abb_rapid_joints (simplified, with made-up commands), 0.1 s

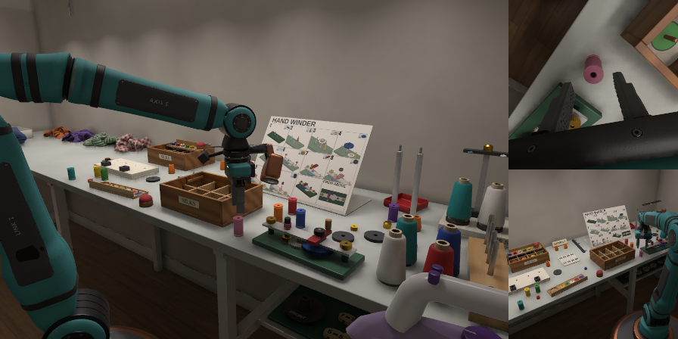R joints 9 -17 123 0 73 8, 472 -63 889, 1 0 -100, 28 96 0, 48. Base. Camera 62 -814 1220, 51 82 -26, 85 -53 -1
MoveAbsJ [8.8,-16.5,122.8,0.0,73.3,7.6], v10, fine, tool0;
g_MoveTo 47.7;
Set_base [0.0,0.0,0.0];

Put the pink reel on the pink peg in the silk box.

MoveAbsJ [8.7,-16.1,124.1,0.0,71.5,7.6], v60, fine, tool0;
Set_base [0.0,-0.2,0.0];
